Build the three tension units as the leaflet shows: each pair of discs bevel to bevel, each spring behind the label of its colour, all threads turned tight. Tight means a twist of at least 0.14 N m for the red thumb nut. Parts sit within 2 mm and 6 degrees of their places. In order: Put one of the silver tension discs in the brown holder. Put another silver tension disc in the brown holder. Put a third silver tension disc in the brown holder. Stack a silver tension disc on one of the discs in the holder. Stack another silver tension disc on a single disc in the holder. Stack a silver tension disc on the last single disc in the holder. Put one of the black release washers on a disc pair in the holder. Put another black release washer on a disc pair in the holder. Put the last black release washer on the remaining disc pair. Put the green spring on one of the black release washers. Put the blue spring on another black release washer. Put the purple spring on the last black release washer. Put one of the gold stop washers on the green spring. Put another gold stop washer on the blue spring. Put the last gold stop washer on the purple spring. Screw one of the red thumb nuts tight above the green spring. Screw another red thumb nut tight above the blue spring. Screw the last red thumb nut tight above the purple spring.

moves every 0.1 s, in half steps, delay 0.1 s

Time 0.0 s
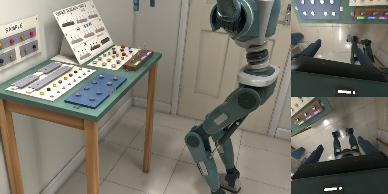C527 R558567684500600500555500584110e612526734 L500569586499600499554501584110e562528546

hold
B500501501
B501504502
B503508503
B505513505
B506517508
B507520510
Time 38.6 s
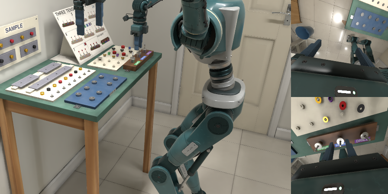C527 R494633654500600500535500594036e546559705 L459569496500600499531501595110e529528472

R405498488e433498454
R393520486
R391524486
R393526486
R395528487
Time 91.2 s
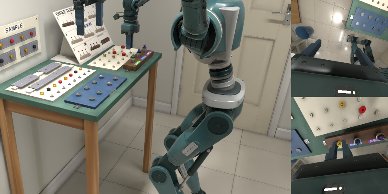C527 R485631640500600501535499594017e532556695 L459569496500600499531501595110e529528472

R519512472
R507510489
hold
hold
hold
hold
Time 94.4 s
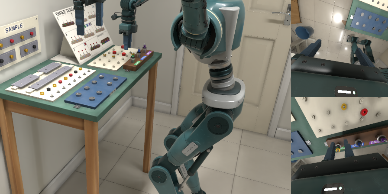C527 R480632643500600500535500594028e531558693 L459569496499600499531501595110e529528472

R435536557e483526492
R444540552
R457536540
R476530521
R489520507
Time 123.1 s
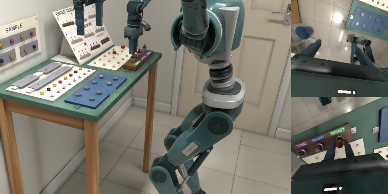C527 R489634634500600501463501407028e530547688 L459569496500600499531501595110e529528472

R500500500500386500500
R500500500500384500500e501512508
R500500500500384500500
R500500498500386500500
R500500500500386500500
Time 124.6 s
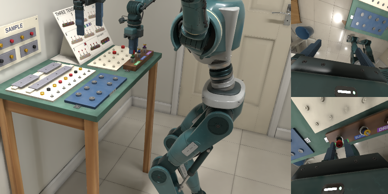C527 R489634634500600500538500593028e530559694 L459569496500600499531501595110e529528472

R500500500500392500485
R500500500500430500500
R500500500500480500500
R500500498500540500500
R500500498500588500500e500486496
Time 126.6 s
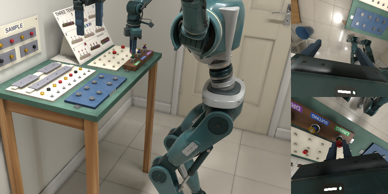C527 R488634634499600500524501403019e530552690 L459569496500600499531501595110e529528472

R504502500500616498500
R504502500500616500500e501478488
R504502498500614500500
R504502498498614500500
R504502498498616500500
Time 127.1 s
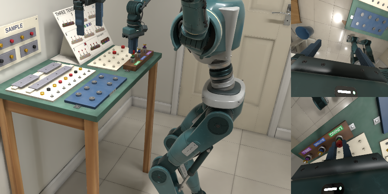C527 R488634635499600501428500430019e530546687 L459569496500600499531501595110e529528472

R502502498498616500500e500474482
R502502498500614500500
R502502498500614500500
R502502498498606500500
R500502498498568500500
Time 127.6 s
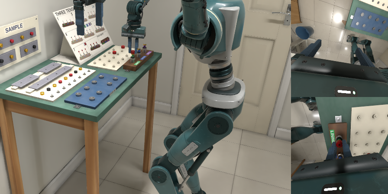C527 R489634635500600501404499527019e530540683 L459569496500600499531501595110e529528472

R500502498500526500500
hold
hold
R500500500500500500500
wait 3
R500500498500494500510
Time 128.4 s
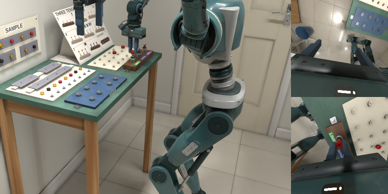C527 R489634635500600501411499546019e530538681 L459569496500600499531501595110e529528472

R500502498500482500509
R500502500500444500500
R500500500500408498500
R500500500500390500500
R500500500500386500500
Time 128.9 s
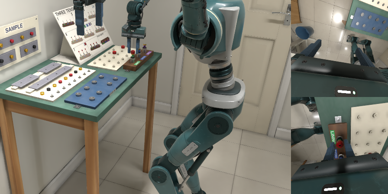C527 R489634634500600501401500510028e530541683 L459569496500600499531501595110e529528472

R500500500500386500500
R500500500500386500500e500520514
R500500500500386500500
R500500500500384500500
R500500500500384500500e499520510
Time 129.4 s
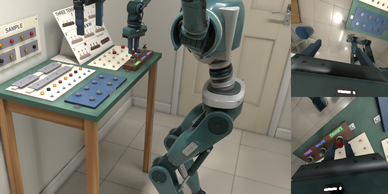C527 R489634634500600501440500420028e530547688 L459569496500600499531501595110e529528472

R500500500500386500500
R500500500500386500500
R500500500500386500500e499514506
R500500500500386500500
R500500500500386500500
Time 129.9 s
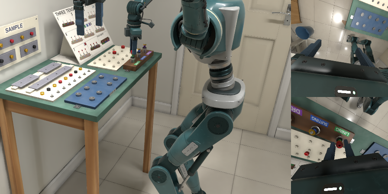C527 R489634634500600500540500408028e530552691 L459569496500600499531501595110e529528472

R500502500500384500500
R500500500500384500500e500512504
R500500500500386500500
R500500498500386500500
R500500500500386500500e500510504
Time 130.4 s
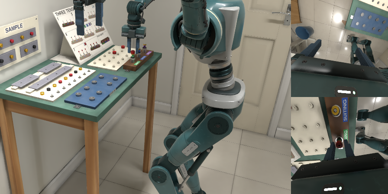C527 R489634634500600500600500498028e530557693 L459569496500600499531501595110e529528472

R500500500500386500500
R500500500500386500500
R500502500500384500500
R500500500500386500500e500508502
R500500500500386500500
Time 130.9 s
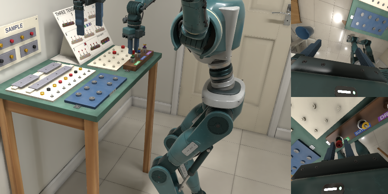C527 R489634634500600500560500580028e530560694 L459569496500600499531501595110e529528472

R500500500500386500500
R500500500500392500485e500508502
R500500500502430500500
R500500500502480500500
R500500500500540500500
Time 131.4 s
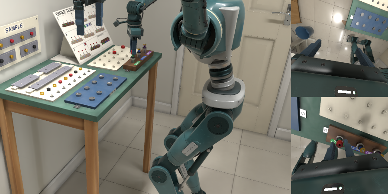C527 R489634634500600500474500596028e530562694 L459569496500600499531501595110e529528472

R500500500500588500500
R500500500500610500500e500486496
R500500500500614500500
R500500500500616500500
R500500500500616500494
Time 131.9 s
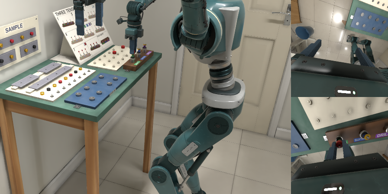C527 R489634634500600501543499590019e530560693 L459569496500600499531501595110e529528472

R500500500500614500500e500486496
R500500500500614500500
R502500500500614500500
R502500500500616500500e500488496
R502500500500616500500
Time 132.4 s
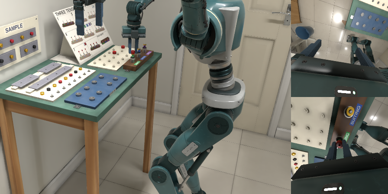C527 R489634634500600501600500508019e530557692 L459569496500600499531501595110e529528472

R502500500500614500500e501482494
R502500500500614500500
R502500500500616500500
R502500500500616500500
R502500500500614500500e501480490
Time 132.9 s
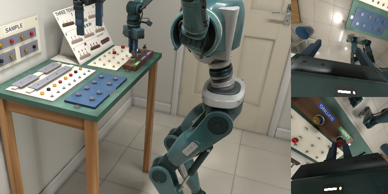C527 R489634634500600500557500418019e530554691 L459569496500600499531501595110e529528472

R504500500500614500500
R504500500500614500500
R504500500500614500500
R502500500500616500500e500478486
R502500500500616500500
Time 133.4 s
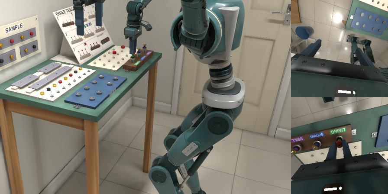C527 R489634634499600500458500409019e530549689 L459569496500600499531501595110e529528472

R502502498500614500500
R502502498500614500500
R502502498500614500500e498476482
R502502498500614500500
R502502498500608500500
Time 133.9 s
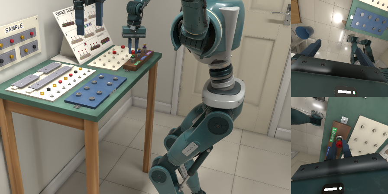C527 R489635635500600501400500491019e530543685 L459569497500600499531501595110e529528472

R502502498500570500500
hold
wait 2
R500500500500500500500
hold
hold
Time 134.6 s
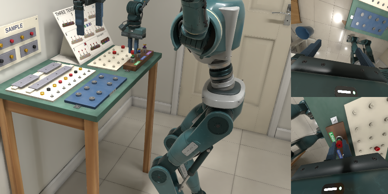C527 R489635634500600501409499542019e530540683 L459569496500600499531501595110e529528472

hold
R500500500500494500510
R502500498500480500509
R502502498500444500500
R500502500500408500500
R500500500500390500500
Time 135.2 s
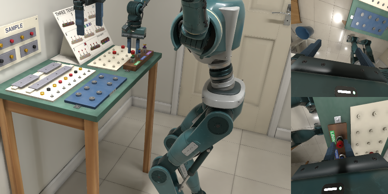C527 R489635634500600501401500515028e530541684 L459569496500600499531501595110e529528472

R500498500500386500500
R500500500500386500500
R500500500500386500500e499518510
R498500500500386500500
R500500500500386500500
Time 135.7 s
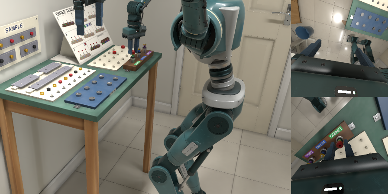C527 R489634634500600500436500423028e530548688 L459569496500600499531501595110e529528472

R500500500500386500500
R500500500500384500500e499514506
R500500500500384500500
R500500500500386500500
R500502500500386500500
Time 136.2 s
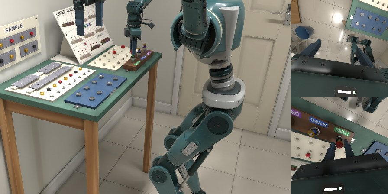C527 R489635634500600500535500406028e530552690 L459569496500600499531501595110e529528472

R500500500500386500500e500512504
R500500500500386500500
R500500500500386500500
R500500500500386500500
R500500500500386500500e500508504
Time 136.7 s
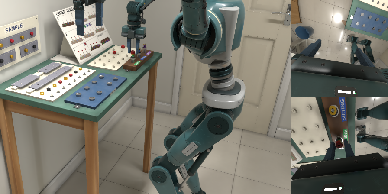C527 R489635634500600500598500482028e530557692 L459569496500600499531501595110e529528472

R500500500500384500500
R500500500500384500500
R500500500500386500500
R500500500500386500500e500508502
R500502500500386500500
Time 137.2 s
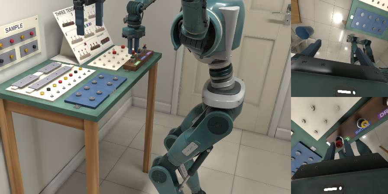C527 R489635634500600500556500583028e530560694 L459569496500600499531501595110e529528472

R500500500500386500500
R500500500500386500500e500508502
R500500500500392500485
R500500500500430500500
R500500500500478500500
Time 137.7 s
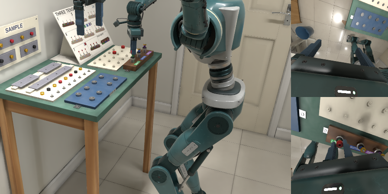C527 R489635634500600500472500596020e530562694 L459569496500600499531501595110e529528472

R500500498500538500500
R500500498500584500500e498490496
R500500500500606500500
R500500500500610500500
R500500500500610500500e500488496
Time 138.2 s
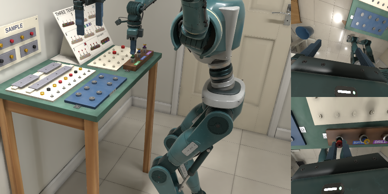C527 R489635634500600500526500597019e530561694 L459569496500600499531501595110e529528472

R500500500500612500500
R500500500500612500500
R500500502500610500500e500488496
R500500502500610500500
R502500502500610500500
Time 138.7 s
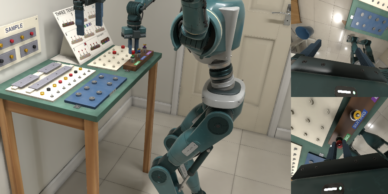C527 R489635634500600500595500530019e530559693 L459569496500600499531501595110e529528472

R502500502500610500500e500486496
R502500502500610500500
R502500502500610500500
R502500502500610500500e501486494
R504500502500610500500
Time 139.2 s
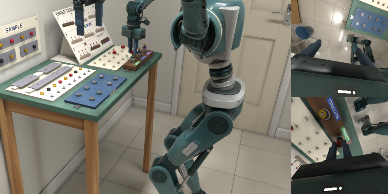C527 R488635634500600500577500436019e530556692 L459569496500600499531501595110e529528472

R504500502500610500500
R504500500500610498500e501482492
R504500500500610498500
R504500500500612498500
R504500500500612498500
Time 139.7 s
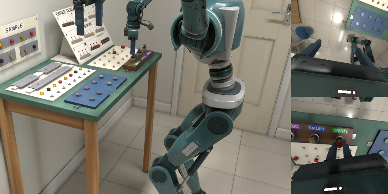C527 R488635634499600500487500401019e530551690 L459569496500600499531501595110e529528472

R504500500500610500500
R504500498500608500500e501478488
R502500500500600500500
R500498502500590500500
R500498502500574500500
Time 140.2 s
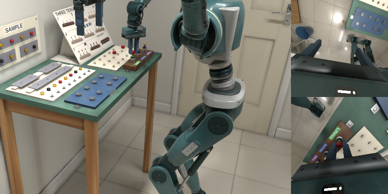C527 R489635634499600501412500452020e530547687 L459569496500600499531501595110e529528472

R502500502500560500500
R502500502500542500504
R502500500500526498500
R502500500500512498500
hold
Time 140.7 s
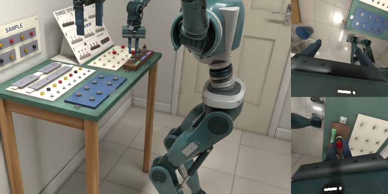C527 R489635634500600501400500491019e530545686 L459569496500600499531501595110e529528472

hold
R502500502500500500500
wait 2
R502500502500524500500e501488494
R502500502500544500500
R502500500500540500500
R502500498500526500500
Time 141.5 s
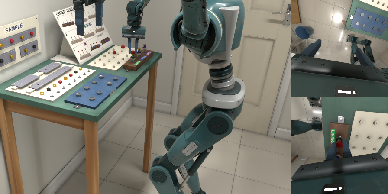C527 R489635635500600500401499510020e530543685 L459569496500600499531501595110e529528472

hold
hold
hold
R502500500500502500511
hold
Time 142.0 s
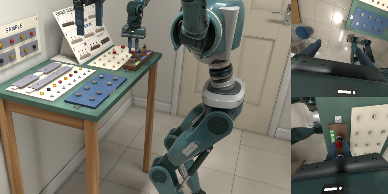C527 R489635634499600501402499518019e530542684 L459569496500600499531501595110e529528472

hold
hold
R498496500500474500500
R500492500500430500500
R500484500500398498500
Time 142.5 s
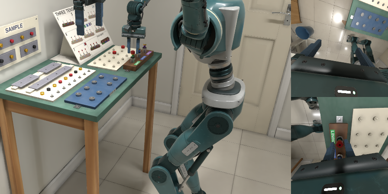C527 R489634634499600501400499505030e530542685 L459569496500600499531501595110e529528472

R498474502500388498500
R489472513500386500500
R478482532500386502500e515518526
R471494545500386500500e513524526
R466502553500386500500e510528523
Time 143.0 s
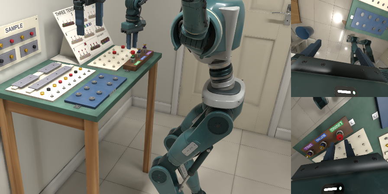C527 R486629639499600500443500418030e532547690 L459569496500600499531501595110e529528472

R466508553500386500500
R466514553500386500500
R466518553500386500500
R466518553500386500500
R464518552500386502500e501526510
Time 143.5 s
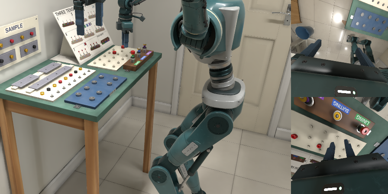C527 R477632653500600500541500409030e534556696 L459569496500600499531501595110e529528472

R466520553500386502500e501524508
R466520553502386500500e496526504
R466518553502386500500e492528501
R466518551500386500500e494526501
R469520549500386500500e492526499
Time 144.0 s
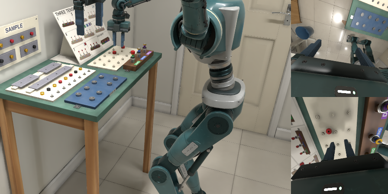C527 R468637667500600500599500488030e533563698 L459569496500600499531501595110e529528472

R473522541500384502500e494524499
R479524530500384502500e492520497
R488522519500386500500e492520497
R495516508502386500500
R498510502502410500500
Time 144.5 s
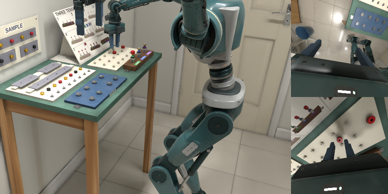C527 R462643675501600500561500579030e532570697 L459569496500600499531501595110e529528472

R500504500500454500500
R500502500
hold
hold
hold
R500514500
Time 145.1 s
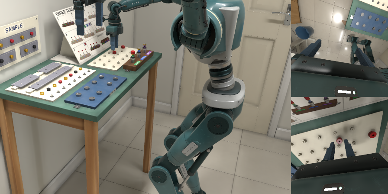C527 R462644675500600500534500594030e531571697 L459569496500600499531501595110e529528472

R502530498
R502534498
R500526500
R500516500
hold
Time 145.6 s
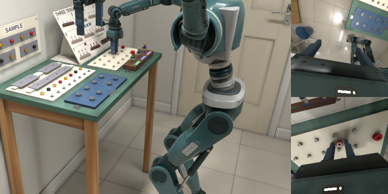C527 R462650675500600500534500594030e531575697 L459569496500600499531501595110e529528472

R500502500
hold
R500500500500500500483
hold
hold
hold
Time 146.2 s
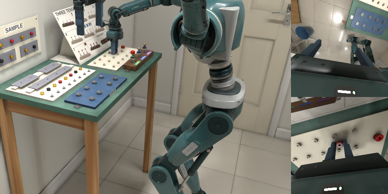C527 R463650675500600500534500594020e531575697 L459569496500600499531501595110e529528472

hold
R500500500500500502494
hold
R500500500500500500500
hold
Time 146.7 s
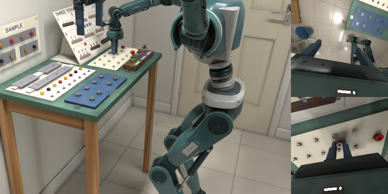C527 R463650675500600500534500594019e531575697 L459569496500600499531501595110e529528472

hold
R500486500
R502468500
R513444491
R530430481
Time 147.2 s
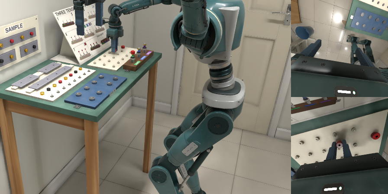C527 R464644674500600500534500594019e532572698 L459569496500600499531501595110e529528472

R556436466e538456522
R578452452
R590464445
R591468443
R588476445
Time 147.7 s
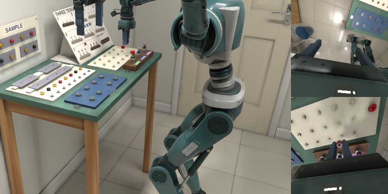C527 R481632664499600501534500594019e541564703 L459569496500600499531501595110e529528472

R582486449
R558502462
R532512479e508494503
R513512491e498498498
R504504496
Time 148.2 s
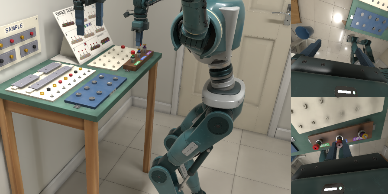C527 R496631654500600500534500594019e548562706 L459569496500600499531501595110e529528472

hold
hold
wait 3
R500504500
R500506500
R500508500
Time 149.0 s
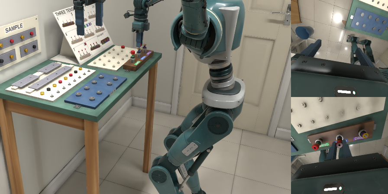C527 R496632654500600500534500594019e548562707 L459569496500600499531501595110e529528472

R500510500
R500508500
R500506500
hold
hold
